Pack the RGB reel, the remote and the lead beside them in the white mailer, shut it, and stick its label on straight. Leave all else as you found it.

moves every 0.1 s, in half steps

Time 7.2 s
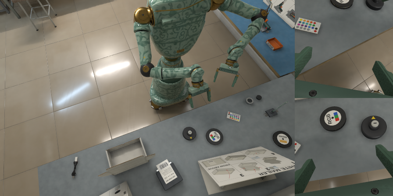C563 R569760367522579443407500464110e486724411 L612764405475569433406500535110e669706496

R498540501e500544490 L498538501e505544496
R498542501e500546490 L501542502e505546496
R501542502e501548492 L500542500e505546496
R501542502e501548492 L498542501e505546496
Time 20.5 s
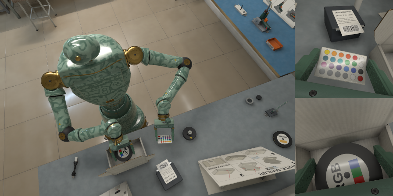C563 R451776290521578441406500466103e368748320 L509767312502557418400500498085e543724419

R517592486
R508584488
R502562490
R502538493
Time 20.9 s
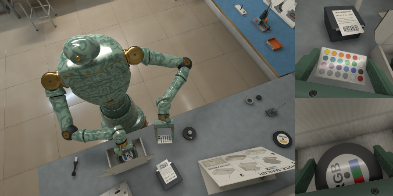C563 R453793287521579442406500466103e369751322 L509767312502557418400500498085e544724419

R502522496
R502514499
R500508497
R499506498500500500510
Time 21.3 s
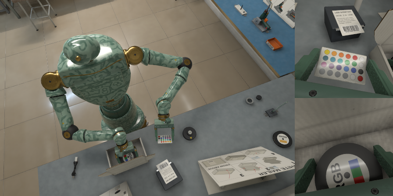C563 R454797286521579442406500466103e370752323 L509767312502557418400500498085e544724419

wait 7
R500498500
hold
R500498500
hold
hold
